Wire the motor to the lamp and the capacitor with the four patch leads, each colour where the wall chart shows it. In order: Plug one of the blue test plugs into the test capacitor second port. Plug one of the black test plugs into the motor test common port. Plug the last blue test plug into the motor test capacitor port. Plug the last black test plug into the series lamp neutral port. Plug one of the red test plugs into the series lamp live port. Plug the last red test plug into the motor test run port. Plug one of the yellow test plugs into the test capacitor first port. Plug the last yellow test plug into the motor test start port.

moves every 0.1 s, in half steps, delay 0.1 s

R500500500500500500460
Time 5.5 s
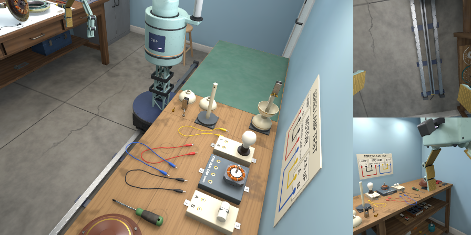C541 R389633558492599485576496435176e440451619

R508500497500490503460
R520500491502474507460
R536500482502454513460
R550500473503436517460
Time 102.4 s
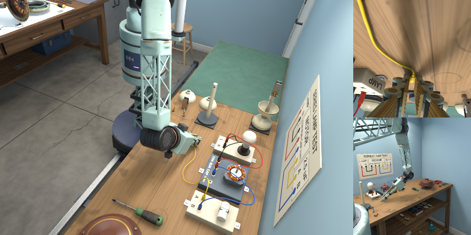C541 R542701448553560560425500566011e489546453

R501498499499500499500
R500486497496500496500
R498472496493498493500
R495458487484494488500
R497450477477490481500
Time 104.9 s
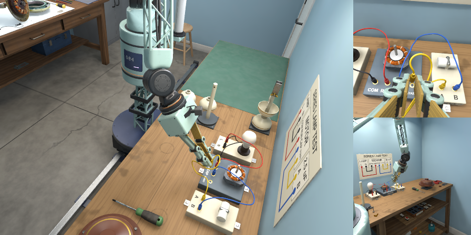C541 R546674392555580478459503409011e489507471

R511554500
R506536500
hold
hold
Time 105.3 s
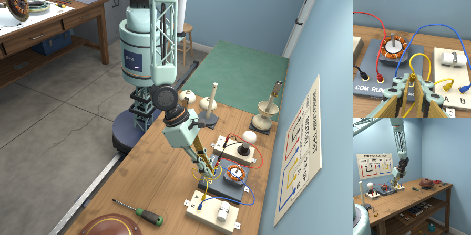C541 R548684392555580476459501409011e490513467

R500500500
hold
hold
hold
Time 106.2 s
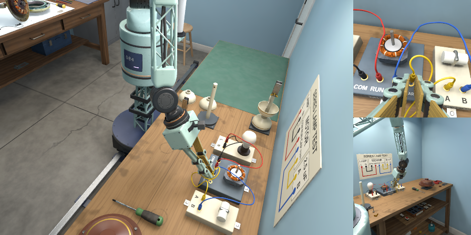C541 R548686392555580476459501409011e491514467

R500512500
R500510500
R500510500497500500500
R500510500
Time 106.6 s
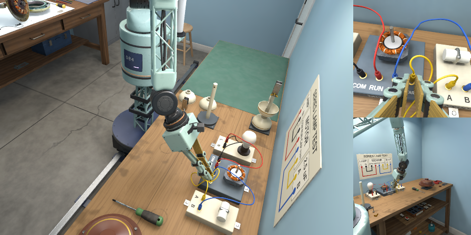C541 R548689392555580475459500409011e491516466

R500512500
R500514500
R500516500501500501500
R500518500
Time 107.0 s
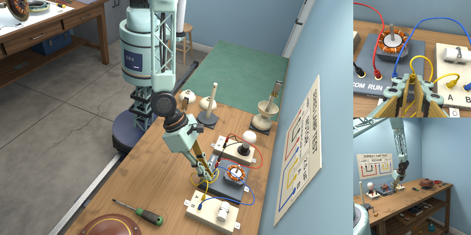C541 R548690392556579475459500409011e491518465

R500520500
R500524500
R500526500
R501530501
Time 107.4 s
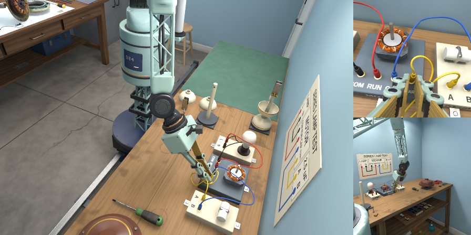C541 R548691392557579475459500409011e490519464

R501530501
R500528500
R501502499500500500500
R500502500501500501500
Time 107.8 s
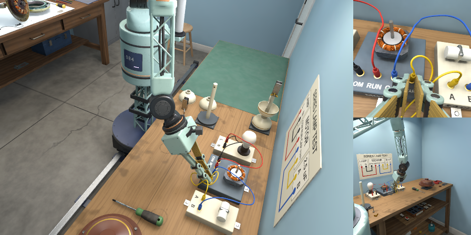C541 R548692392556579475459500409011e491519464

hold
hold
hold
hold
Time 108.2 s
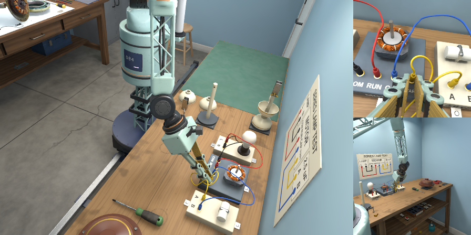C541 R548692392556579475459500409011e491519464

hold
R499508501500502503500
R500510500
R500512500
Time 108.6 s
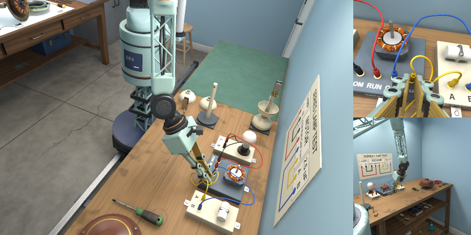C541 R548692392555579475459500409011e491519464

hold
hold
R499506501500500503513
R499500501
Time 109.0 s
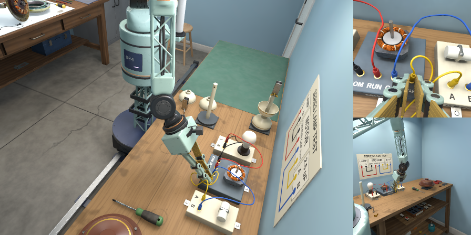C541 R548692392556579475459500409012e491519464

R496498502
hold
R499500501
R497500503
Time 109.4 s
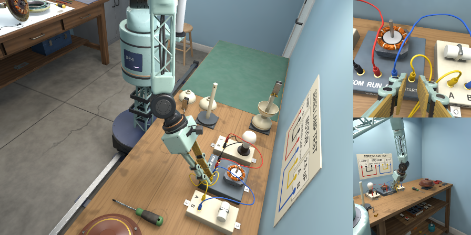C541 R547692392555580475459500409024e491519464

R494498503
R490492504
R482478507
R472460512
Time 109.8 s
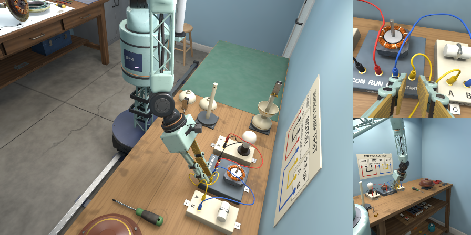C541 R545690393555580475459499409024e489516465

R462444516
R458438521
R458438521
R464444518
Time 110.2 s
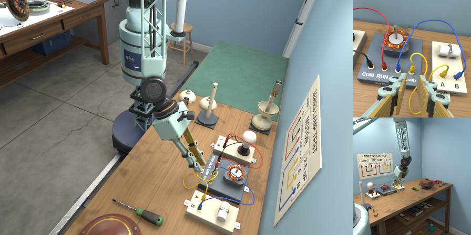C541 R536677397555579474458499409024e482504472

R471458513
R479470510
R490486504
R499494501
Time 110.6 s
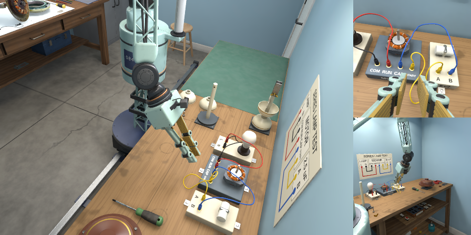C541 R531670399555580474459499409024e479498475

hold
R500500500
R497498500501500501540
R492486503503500503540
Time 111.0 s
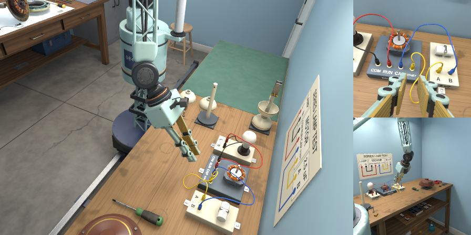C541 R531669399555580475459500409025e479498476

R482472507503500506540
R471456513506500511540
R468446516507500515540
R472448515507500515540
